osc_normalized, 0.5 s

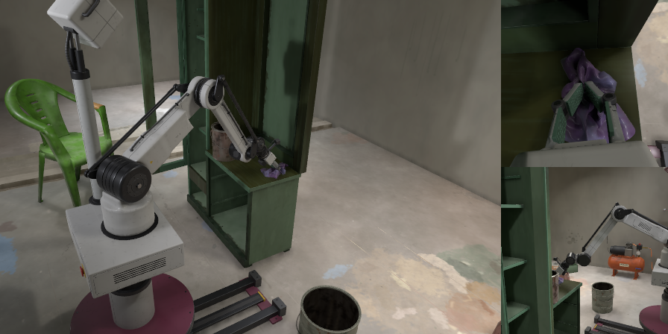R 885 298 546, 66 9 -75, 14 -99 0, 5. Camera -229 -1144 1521, 48 74 -47, 85 -53 4

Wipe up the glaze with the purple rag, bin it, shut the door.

[-0.123, 0.212, 0.000, 0.004, 0.005, -0.001, 0.89]
